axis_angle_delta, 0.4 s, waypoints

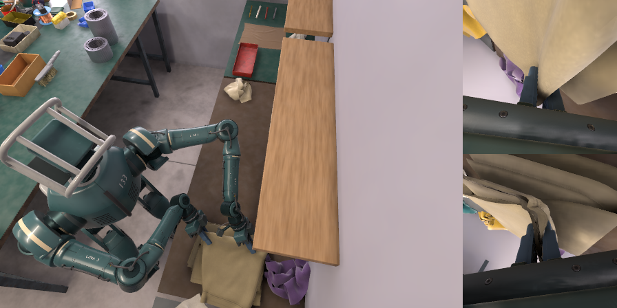R 415 131 843, 75 -12 -65, -38 73 -57, 9. L 579 213 848, 69 -18 -70, -38 74 -56, 8. Base. Camera 640 -11 1929, -32 42 -85, 79 61 0

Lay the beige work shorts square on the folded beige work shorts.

right position: -1.0 2.2 -1.1; rotation: -0.90 -0.44 0.05 8.2; gripper: 0.4
left position: -1.0 2.1 -1.2; rotation: -0.90 -0.43 0.00 8.4; gripper: 0.6
base: 0.0 0.0 0.0
